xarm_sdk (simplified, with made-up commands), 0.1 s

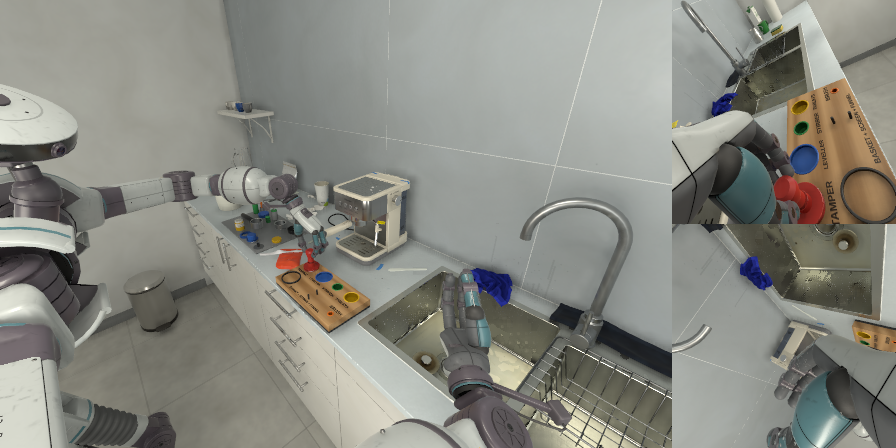R 682 -590 325, 52 48 70, 47 53 -71, 36, tips 21 30 153, 34 86 155, 9 86 155. L 724 7 111, -1 4 -100, -34 94 4, 27, tips 21 -33 153, 33 -81 154, 8 -80 154. Base. Camera 217 -811 696, 55 71 -45, 77 -63 -5
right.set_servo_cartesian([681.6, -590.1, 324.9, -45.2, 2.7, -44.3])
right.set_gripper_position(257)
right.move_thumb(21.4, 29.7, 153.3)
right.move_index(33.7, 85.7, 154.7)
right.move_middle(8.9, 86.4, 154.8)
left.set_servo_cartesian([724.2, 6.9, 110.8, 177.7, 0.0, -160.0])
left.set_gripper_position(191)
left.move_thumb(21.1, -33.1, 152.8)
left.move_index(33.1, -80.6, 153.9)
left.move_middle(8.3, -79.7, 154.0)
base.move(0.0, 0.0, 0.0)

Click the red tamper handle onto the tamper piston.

right.set_servo_cartesian([682.0, -589.8, 324.8, -45.2, 2.7, -44.3])
right.move_thumb(21.3, 29.6, 153.3)
right.move_middle(9.0, 86.3, 154.7)
left.set_servo_cartesian([724.3, 6.9, 107.8, 177.7, 0.0, -160.0])
left.set_gripper_position(84)
left.move_thumb(24.2, -63.1, 142.8)
left.move_index(31.1, -65.6, 148.9)
left.move_middle(8.3, -64.7, 147.0)
base.move(0.0, 0.1, 0.0)
